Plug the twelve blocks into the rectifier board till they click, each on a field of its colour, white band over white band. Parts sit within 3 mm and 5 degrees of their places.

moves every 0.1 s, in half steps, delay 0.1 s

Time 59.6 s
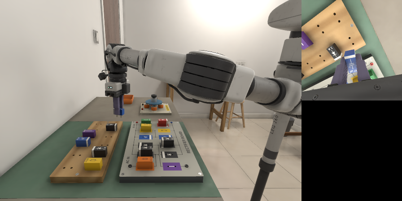C517 R470558394500600500536500593019e527511327

R560498471499606498500
R560498471499610498500
R560500471499610498500
R560500469499608498500
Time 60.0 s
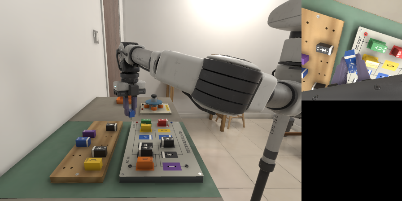C517 R481557389499600500585500552019e532513316

R560500469499608498500e531496454
R562500468498608499500e531496456
R562500470498608499500e530504458
R560500471499608498500e534494459
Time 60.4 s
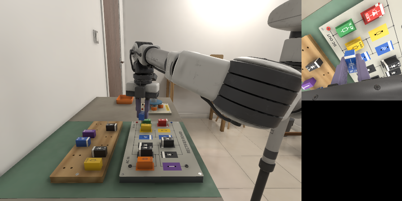C517 R496557382499600500595501468019e538513306

R560502471499610498500e538492458
R560502471499610498500
R558512471499602498500e535510461
R553524473499588498500e537502463
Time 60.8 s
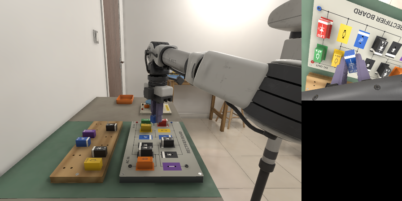C517 R507558377500600500554500416019e546514297

R540532480500566500500e527512472
R522538490500544500500e512524484
R507532496499524498500
R502516499499510498500
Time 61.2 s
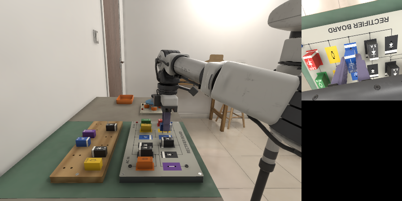C517 R515565373500600500505500400019e551517291

hold
hold
R502506499500500500500
R502512501
R502518501
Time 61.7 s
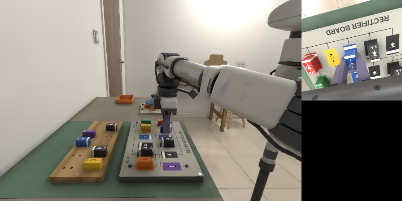C517 R515566373501600500503500400019e551518291

R500520500
R500526500
R500534500
R500544500
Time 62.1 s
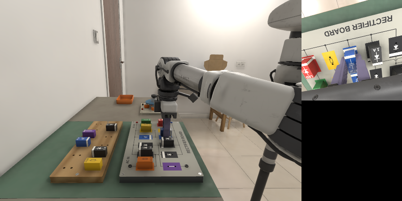C517 R516569373500600500502500400019e551520291

R502550499
R502544499499502498500
R502540499
R502520499
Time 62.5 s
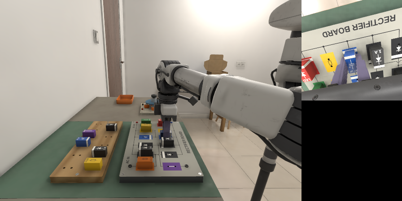C517 R515571373500600500503500400019e551521291

R502498499
R502494499
hold
hold
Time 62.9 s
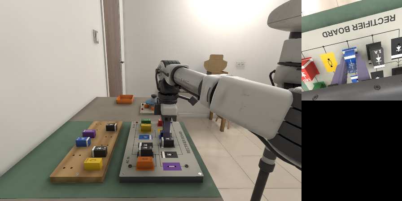C517 R515571373500600500502500400019e551521290

R500500500500500500500
hold
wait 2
R500500500500500500518
hold
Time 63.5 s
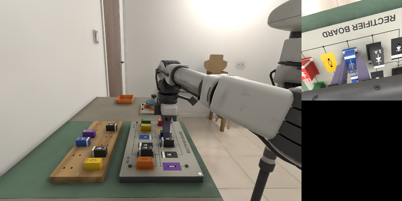C517 R515571373500600500502500400019e551520290

hold
hold
R500498500
R502478499499500498500
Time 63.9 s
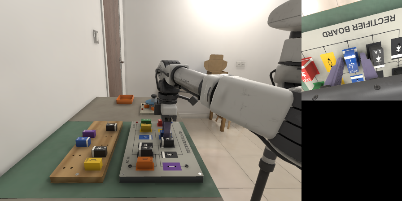C517 R515571373500600500502500400037e551520290

R500454500
R485442504
R463448510
R440464515
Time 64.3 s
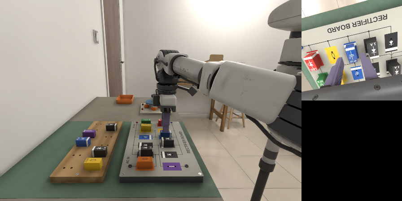C517 R514562373500600500502500400037e551517291

R424482517
R416496519
R414500520
R414502520
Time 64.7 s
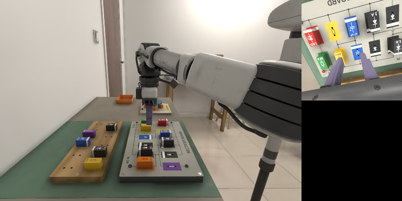C517 R498558377501600500502500400037e544514299

R414502520
R413502522499500502500
R413502522
R414504520
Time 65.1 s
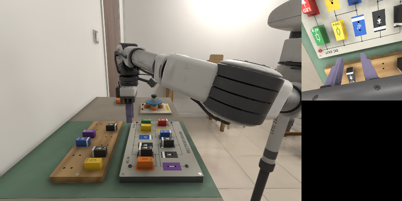C517 R480559381501600500502500400037e535514309

R416508519
R433516514
R455522510
R476518505
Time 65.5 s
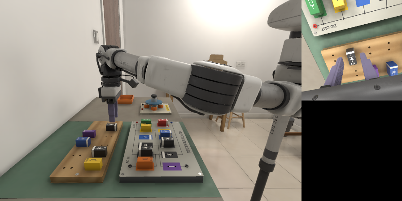C517 R466560384501600500502500400037e529515321

hold
hold
hold
R502522499
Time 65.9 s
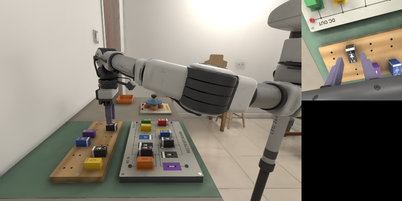C517 R463562385500600500502500400037e527516323

R502542501
R502548499502500501500
R500534500
R500518500500500500500
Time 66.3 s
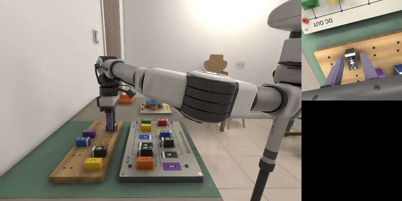C517 R463570385500600501502501400037e528519322

hold
hold
hold
R500500500500500500463
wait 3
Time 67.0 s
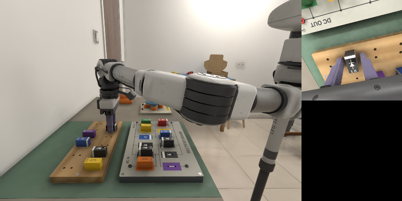C517 R463571385500600501502501400037e527521322

hold
hold
hold
hold
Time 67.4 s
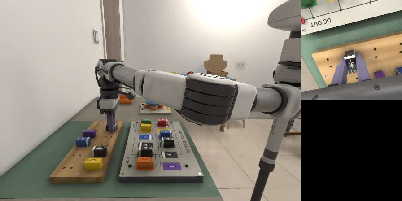C517 R463571385500600501502501400019e527521322

R500488500
R500468500
R507448496500490500500
R518442489500474500500
R531448477500452500500
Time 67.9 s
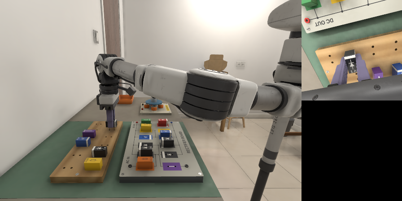C517 R464565385500600501505501400019e528518322

R544466465502430499500
R555482458502414499500
R560494454502400499500
R562498456501394498500
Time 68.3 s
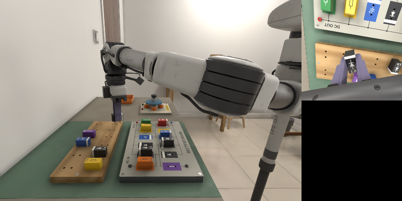C517 R472558378499600501548501412019e534512313

R560498456501392498500
R560498456499390498500
R560500456500390500500
R560500454500390500500
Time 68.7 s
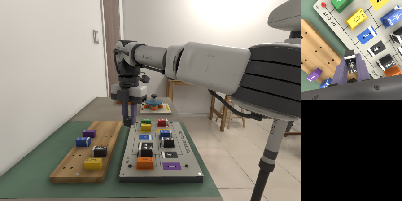C517 R485557369500600500595500470019e543508301

R562500454502392499500
R560498454502392499500
R562498456501390498500e563480459
R560500456499390498500e559498459
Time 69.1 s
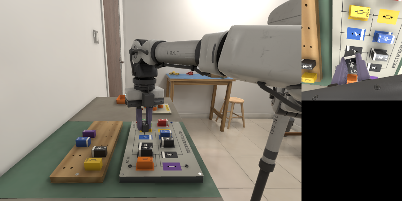C517 R498557360499600500589500545019e556502292

R560504456500390500500
R557514457500398500500e562504462
R553528460500412500500e552520465
R538540473499434498500e538524471
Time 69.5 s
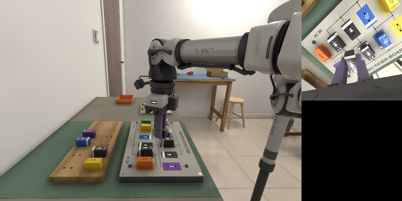C517 R509558352500600500541500591019e570501284

R521542486500456500500
R507530496500474500500
R501514498
hold
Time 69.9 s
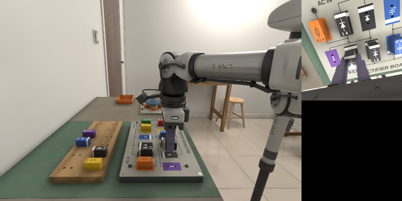C517 R516566348500600500498500600019e575505280

R500500500
hold
R501502502
R501508504
R503514503499502498500
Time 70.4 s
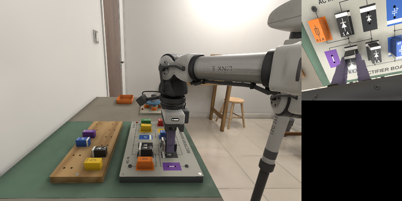C517 R516567348500600500497500600019e575505280

R502518501
R500522500
R500530500
R500540500
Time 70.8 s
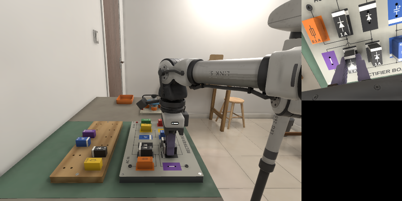C517 R516570348501600500498500600019e574506280

R500548500
R500552500
hold
R500534500
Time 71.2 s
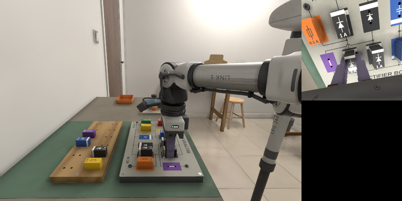C517 R516571348500600500498500600019e573507280

R500510500
R500498500
R500496500
hold
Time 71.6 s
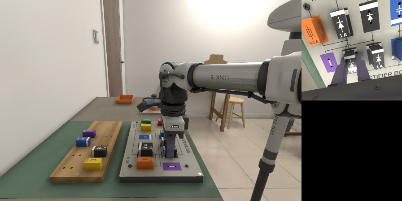C517 R516571348500600500498500600019e574507280

hold
R500500500500500500500
hold
hold
hold
R500500500500500500518
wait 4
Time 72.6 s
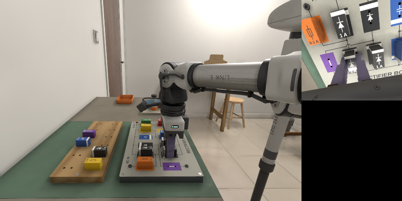C517 R516571348500600500498500600023e574506280

hold
R500490500
R500468500
R492448500501500502500
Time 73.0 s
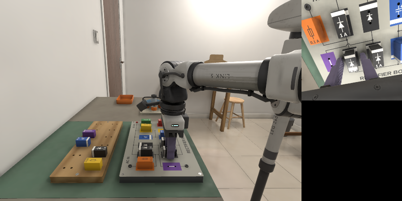C517 R516570348500600500498500600037e574506280

R471442500499500513500
R446452499500500521500
R416470496499500525500
R398486497501500525500
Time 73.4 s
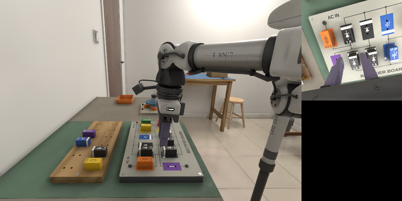C517 R509559348490600500498500600037e575502281

R389496498501500525500
R387500496499500527500
R387500496499500527500
R391500497499500527500
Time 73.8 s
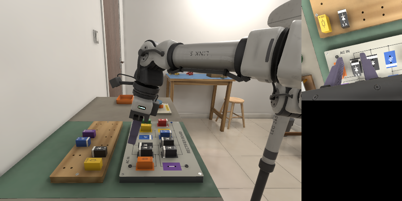C517 R486558347473596499498500600037e567503284

R398504497499502527500
R412510498499502525500
R437518499500500521500
R463520500500500516500
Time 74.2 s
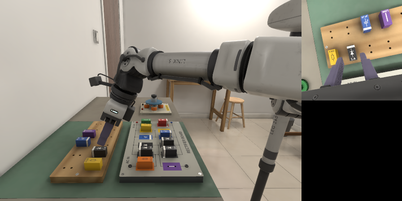C517 R466559346457590499498500600037e560506287

R484514500
hold
hold
hold
R502520499
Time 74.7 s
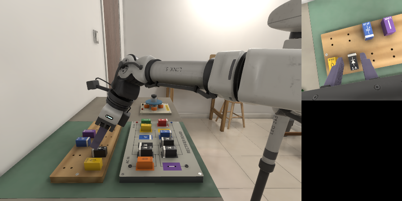C517 R463561346452588499498500600037e559509287

R504540501500498500500
R504546501
R502534501
R500518500
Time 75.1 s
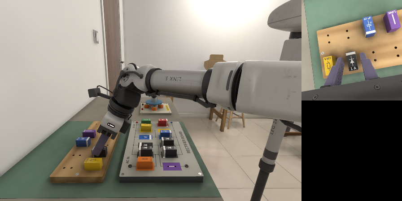C517 R464568346452588499497500600037e559511287

hold
hold
hold
R500500500500500500463
hold
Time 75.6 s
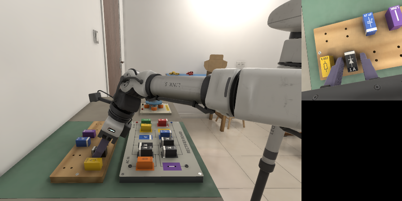C517 R464570346452588499497500600037e558512287

hold
hold
hold
hold
R500488500
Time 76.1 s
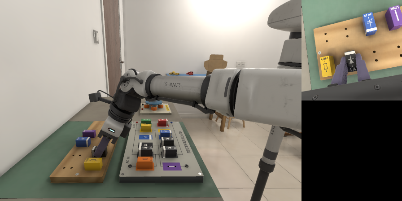C517 R464570346452588499497500600019e558512287

R500468500
R507448502
R519442507
R537448515
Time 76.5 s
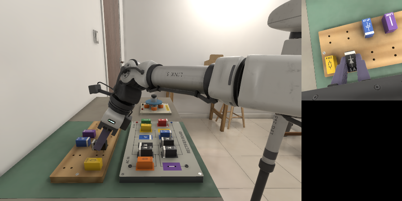C517 R464563346452588499497500600019e559510287

R556464524
R571482530
R575494531
R576500533
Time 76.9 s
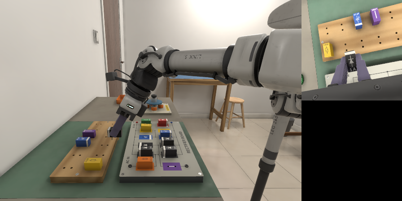C517 R477556351452588498497500600019e564504286

R576502533
R573512531
R566526527502502499500
R550536521
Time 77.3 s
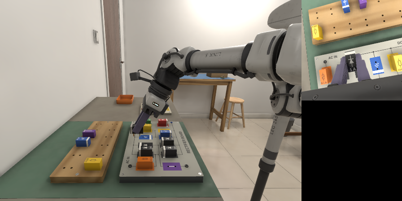C517 R492558358452588498497500600019e569501284

R528540513
R510530506
R502516501
R500504500
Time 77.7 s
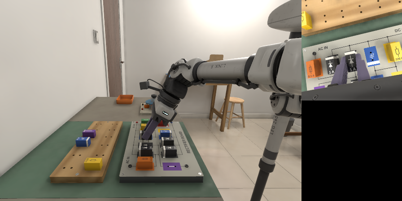C517 R497565360452588499498500600019e569503283

hold
hold
R499506498
R499514496498498501500
R499520496
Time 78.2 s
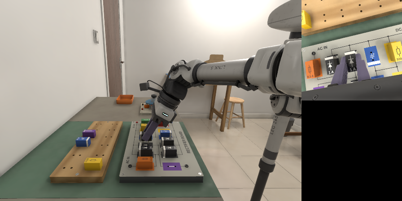C517 R497566360452588499498500600019e569504283

R499522498
R500526500499500498500
R502536499
R502544499500500494500
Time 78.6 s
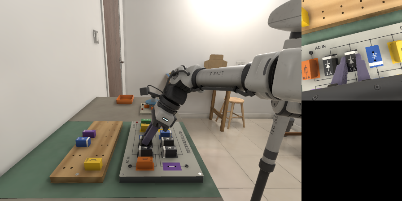C517 R497569360452587498497501600019e568505283

R502554499
R502548499500500492500
R502544499
R502522499500500494500
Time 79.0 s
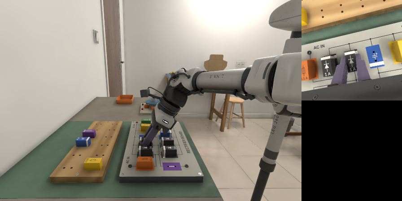C517 R497570360451587498497500600019e568506283

R500502500499500496500
R500496500499500498500
hold
hold
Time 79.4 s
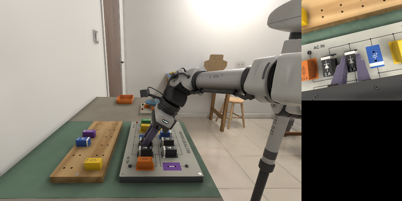C517 R497570360451587498497500600019e568506283

R500500500500500500500
hold
hold
hold
R500500500500500500518
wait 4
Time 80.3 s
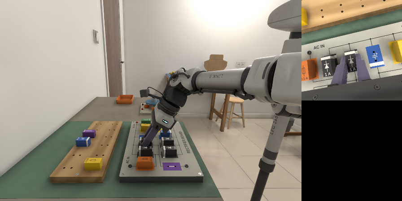C517 R497570360451587498497500600019e568506283

hold
R500498500
R502480499
R500456500499500498500
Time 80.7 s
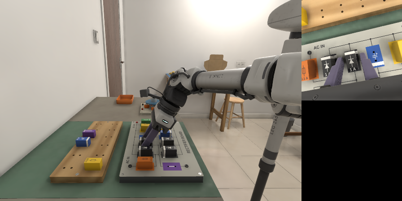C517 R497570360451587498497500600037e568506283

R483444499
R462446498500500500500
R434464500
R411482500501500502500
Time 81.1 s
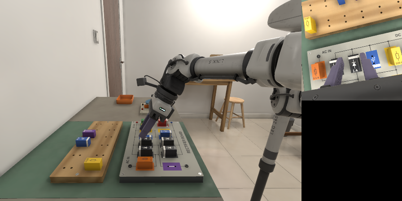C517 R495561360452588498497501600037e569502284

R396494498
R391500497499500502500
R389502498
R390502500
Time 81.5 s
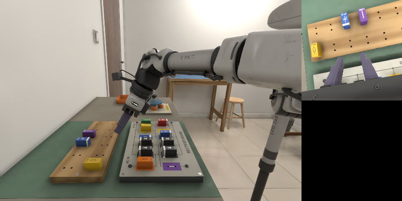C517 R473558359451587499497500600037e558503290

R398504497
R408508499
R431516498501500504500
R454522498
